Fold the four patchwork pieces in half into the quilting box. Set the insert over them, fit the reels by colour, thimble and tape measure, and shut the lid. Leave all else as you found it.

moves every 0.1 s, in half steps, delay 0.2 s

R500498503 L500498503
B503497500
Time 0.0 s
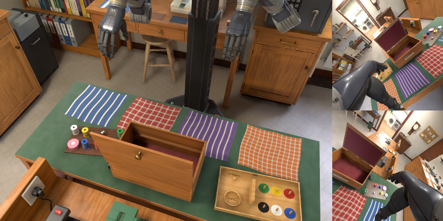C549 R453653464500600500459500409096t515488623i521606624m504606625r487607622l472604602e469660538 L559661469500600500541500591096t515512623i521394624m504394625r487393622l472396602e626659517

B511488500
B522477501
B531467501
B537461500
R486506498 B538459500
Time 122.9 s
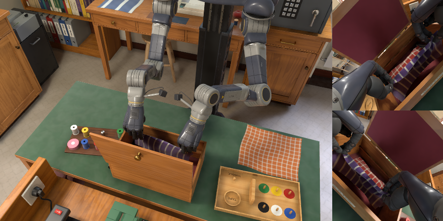C549 R470727415500600500487500401000t517534623i523552624m505544624r490543556l478542551e481716506 L514726398500600500554500584000t516465623i523456623m505456624r490457556l478458551e592709453

L500498503
hold
R501502502 L500502503
R500506500 L501506502
R500510503 L501510502
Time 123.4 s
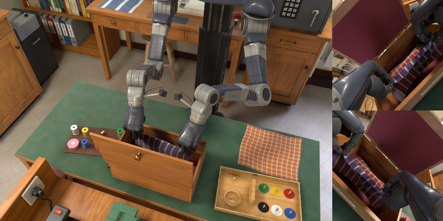C549 R470727415500600500487500401000t517534623i523552624m505544624r490543556l478542551e481716506 L514726398500600500554500584000t516465623i523456623m505456624r490457556l478458551e592709453

R500510503500502500500 L500510500
R500510500 L498510501
R500510500 L498510501
R500510500 L500510500
R500510500 L500510500
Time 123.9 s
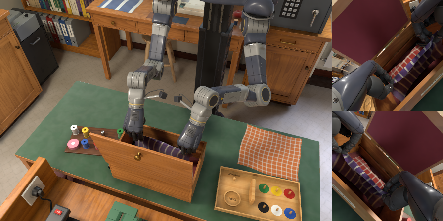C549 R469729414500600500486500401000t517534623i523552624m505544624r490543556l478542551e482717507 L514729398500600500554500584000t516465623i523456623m505456624r490457556l478458551e592710454

R500510500 L500510500
R499510498 L500510500
R498508497 L499508498
R499508498 L498508497
R499508498 L498508497
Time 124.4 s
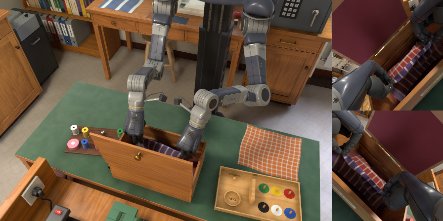C549 R469733413500600500486500401000t517534623i523552624m505544624r490543556l478542551e482717507 L514733397500600500554500584000t516465623i523456623m505456624r490457556l478458551e592711455

R498510497 L500508497e501496494
R498508494 L499508496
R498504494 L498506494
R498504494 L496504495
R498506494 L498504494
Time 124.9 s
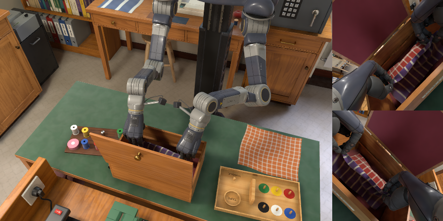C549 R469735412500600500486500401000t517534623i523552624m505544624r490543556l478542551e482717507 L513735395500600500554500584000t516465623i523456623m505456624r490457556l478458551e592710454

R498506494 L498506494
R498506494 L498506494
R497504492 L497504492
R495504494 L497504492
R496504495 L497504492
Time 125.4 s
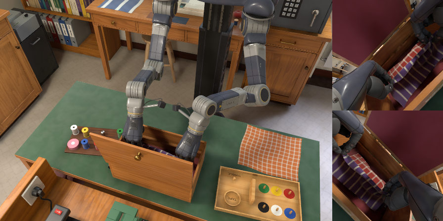C549 R468737409500600500486500401000t517534623i523552624m505544624r490543556l478542551e482716506 L512737393500600500554500584000t516465623i523456623m505456624r490457556l478458551e591710454

R498504494 L498504494
R497504492 L498504494
R497504492 L497504492
R498506494 L497506492
R498506494 L498506494
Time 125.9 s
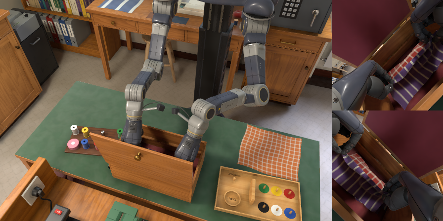C549 R467738407500600500486500401000t517534623i523552624m505544624r490543556l478542551e481715505 L512738391500600500554500584000t516465623i523456623m505456624r490457556l478458551e590709454

R498504494 L498504494
R496504495 L498504494
R496506495 L498506494
R498506494 L498506494
R498506494 L498506494
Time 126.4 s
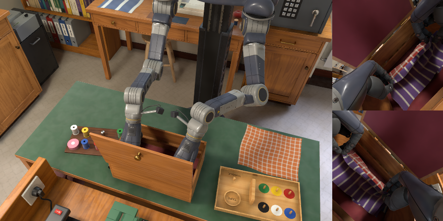C549 R466741405500600500486500401000t517534623i523552624m505544624r490543556l478542551e481714503 L511740388500600500554500584000t516465623i523456623m505456624r490457556l478458551e588708453

R498506494 L496506495
R496506495 L496506495
R498506494 L499506496
R498506494 L499506496
R499506496 L498506494
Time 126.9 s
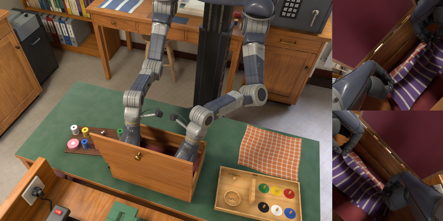C549 R465743403500600500486500401000t517534623i523552624m505544624r490543556l478542551e481713502 L510742386500600500554500584000t516465623i523456623m505456624r490457556l478458551e587708453

R498506497 L498506494
R496506495 L499508496
R496508495 L496506495
R499508496 L496506495
R499506496 L499506496
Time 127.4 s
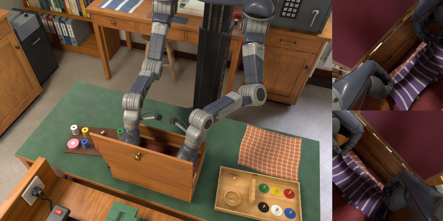C549 R464745401500600500486500401000t517534623i523552624m505544624r490543556l478542551e481711501 L509745384500600500554500584000t516465623i523456623m505456624r490457556l478458551e586708452

R498504494 L499506496
R498506494 L498506494
R498506497 L496506495
R500504500 L499504498
hold
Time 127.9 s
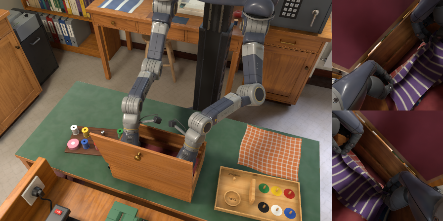C549 R464747399500600500486500401000t517534623i523552624m505544624r490543556l478542551e480710500 L508747382500600500554500584000t516465623i523456623m505456624r490457556l478458551e585707452

hold
hold
R500500503502500499500t499507498i499499499m501497498 Lt500492498i499502499m500502498r499500501
Rt499502500i500505501m501507501r500498504l500500502 Lt500498499i501495501m501493500r500502502l500500502
Rt498495502i500512502m502519502r500496505l501497505 Lt499505501i501485502m501482502r500502505l501503504
Rt498491502i501514502m501522502r500498509l501498508 Lt499509502i500480502m501484501r500502509l501502507
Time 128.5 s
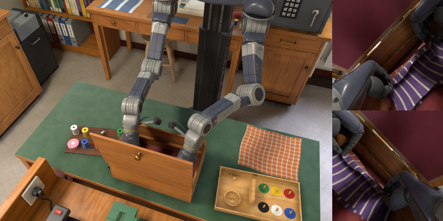C549 R464748398500600500486500401000t517534623i523552624m505544624r490543556l478542551e480709500 L508748382500600500554500584000t516464623i523455623m505456624r490457556l478458551e584707452

Rm500517501 Lt499509502i500482502m500484501l501502506
Ri500505500l500500503 Li500491500
Rm500502500r500500502l500500501 Lr500500502l500500502
hold
hold
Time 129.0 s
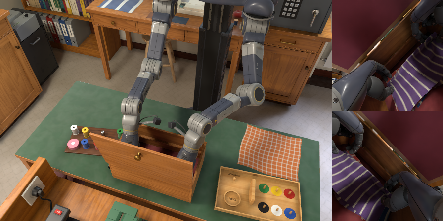C549 R464748398500600501486501401026t515526625i524567626m506567625r490541565l479539559e480709500 L508748382500600500554500584023t515472624i524434626m506434625r490460565l479461559e584707452

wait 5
R500484500 L500484500
R500466500498500501500 L500468500
R500448500 L500450500
R501438504 L501440502502498499500
R502432509 L503432508e501472482
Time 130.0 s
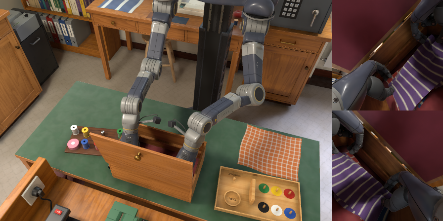C549 R463743398500600500486500401027t515526625i523567626m507567626r490540566l479539559e480708499 L508743382500600500554500584024t515473624i524434625m506433625r490460566l479461560e584705451

R504432515 L504432515500500500500e505476483
R507432522 L508434519e506482488
R510436525 L509436524e505484491
R509448524 L507448525
R508464519 L506462521
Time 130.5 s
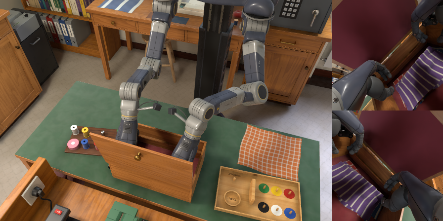C549 R464727400500600500486500401027t515526625i523567626m507567626r490540566l479539559e479706497 L509727384500600500554500584024t515473624i524434625m506433625r490460566l479461560e585700448

R504482512 L504480512
hold
R500498503 L501498502
R500498503
B500501500
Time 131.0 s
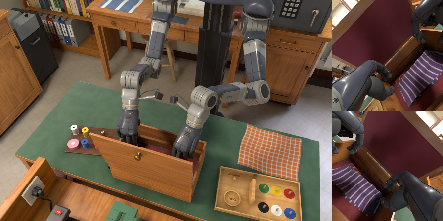C549 R466719404500600500486500401027t515526625i523567626m507567626r490540566l479539559e479706497 L510719387500600500554500584024t515473624i524434625m506433625r490460566l479461560e586699447

B500507500
B499519500
B499533500
B499544500
B498553500
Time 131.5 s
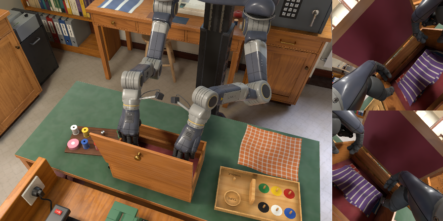C549 R468719403500600500486500401027t515526625i523567626m507567626r490540566l479539559e482705496 L512719387501600500554499584024t515473624i524434625m506433625r490460566l479461560e590699445

B498558500
B498559499
B498556499
R497500502499500498500 B498550500
B499541500
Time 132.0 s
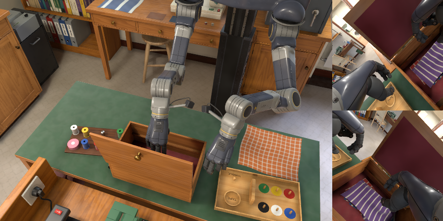C549 R498719391500600500486500401027t515526625i523567626m507567626r490540566l479539559e514705482 L543719374500600500554500584024t515473624i524434625m506433625r490460566l479461560e621699432

B499530500
B499517500
hold
R493498508
hold
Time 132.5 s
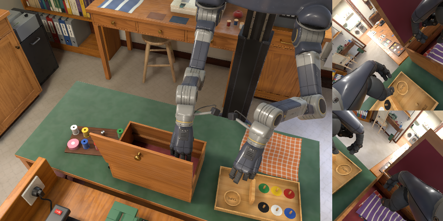C549 R514719384500600500486500401027t515526625i523567626m507567626r490540566l479539559e527706477 L559719367500600501554500584024t515473624i524434625m506433625r490460566l479461560e634699427

hold
L507500499
hold
hold
hold
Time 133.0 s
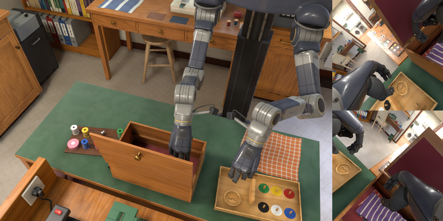C549 R513719385500600500486500401027t515526625i523567626m507567626r490540566l479539559e527706477 L558719368500600500554500584024t515473624i524434625m506433625r490460566l479461560e634699427

hold
hold
R517500509t500494500i500507500m500507500 L517500509t500507500i500493500m500493500
R536500520t500488500i500512500m500512500 L536500520t500513500i500487500m500487500
R556502529 L556500529
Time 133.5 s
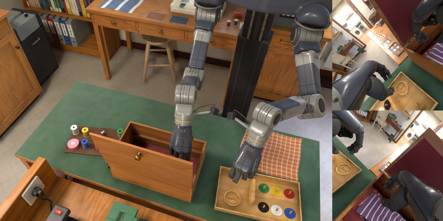C549 R513719385500600500486500401027t515526625i523567626m507567626r490540566l479539559e527706478 L558719368500600500554500584025t515473624i524434625m506433625r490460566l479461560e635699427

R569500535 L569500535
R574502538500502500500 L575502537
R577504539 L577504539500500500500
R574504538 L575504537
R574502538 L575504537e550528534
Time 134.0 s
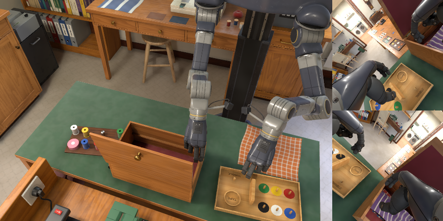C549 R528720392500600499485499401050t515514625i523579626m507579626r490540566l479539559e533713482 L573719375500600500554500584050t515485624i524421625m506421625r490460566l479461560e646707432

R574502538 L575502537
R574504538 L575502537
R574502538500502500500 L574502538
R570502537 L571502538
R558502531 L558502531
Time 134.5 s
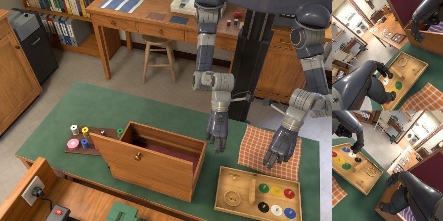C549 R549721402500600499485499401050t515514625i523579626m507579626r490540566l479539559e540719487 L594721385499600499554501584050t515486624i524421625m506420625r490460566l479461560e659716443

R541502523 L540502522500500500500
R520502512 L520500512
hold
hold
R498498501
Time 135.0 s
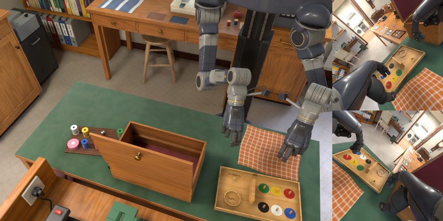C549 R562721409500600499484499401050t515514625i523579626m507579626r490540566l479539559e545721490 L607721392499600499554501584050t515486624i524421625m506420625r490460566l479461560e664722453

R502498503 L504500505
R518500514 L518502514
R535506525 L536506523
R554514536 L553514535e515522552
R564522542 L565522543
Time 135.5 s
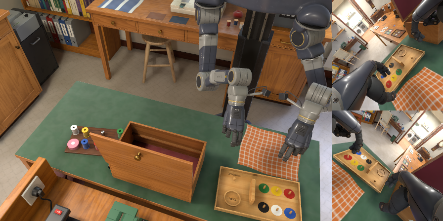C549 R565722410500600499484499401050t515514625i523579626m507579626r490540566l479539559e546722491 L610722393500600500554501584050t515486624i524421625m506420625r490460566l479461560e665724457

R565532543 L563530544
R557538539 L555538541
R547542537 L544544536
R537546534502500499500 L536546533
R528554532 L529552530
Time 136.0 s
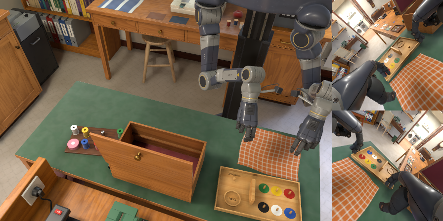C549 R580729419500600499484499401050t515514625i523579626m507579626r490540566l479539559e550726497 L625729402499600499554501584050t515486624i524421625m506420625r490460566l479461560e664731474

R522558528 L522556528
R513552520 L513552523
R507540515 L507542515
R502522509 L503522508
R501508504
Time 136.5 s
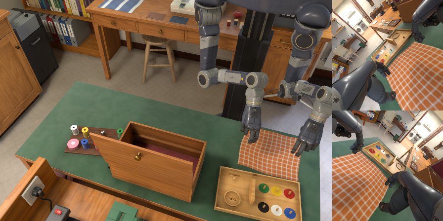C549 R587743427500600500484500401050t515514625i523579626m507579626r490540566l479539559e550731507 L632743410499600499554501584050t515486624i524421625m506420625r490460566l479461560e646737493

hold
hold
R500508503 L498510501
R501522502498502501500 L500522500
R503536500 L502536499
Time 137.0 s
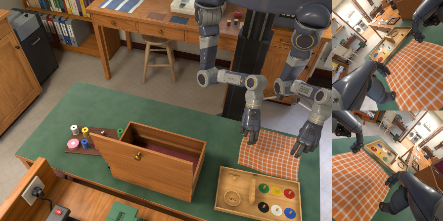C549 R588746428500600500484500401050t515514625i523579626m507579626r490540566l479539559e549732509 L633746410500600500554501584050t515486624i524421625m506420625r490460566l479461560e643737495

R504544502 L503544500
R502540503 L503540500
R501528502 L503528500
R501514502 L501512502499502498500
hold
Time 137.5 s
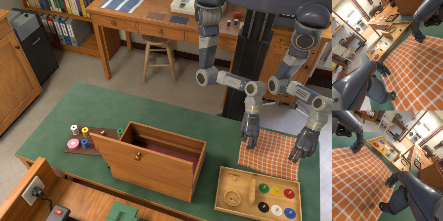C549 R589756427500600499483499401050t515514625i523579626m507579626r490540566l479539559e548733512 L633756410500600500554500584050t515486624i524421625m506420625r490460566l479461560e636737498

L498498501500500500500
hold
hold
L500500503
R500502503 L500502503
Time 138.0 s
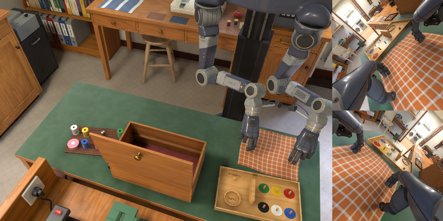C549 R589758427500600499483499401050t515514625i523579626m507579626r490540566l479539559e548733513 L634758410500600500554500584050t515486624i524421625m506420625r490460566l479461560e635736499

R500506503 L500504503
R498508501 L500506503
R498506501 L500506503
R498508501t500501500 L498508501
R498508501501502502500
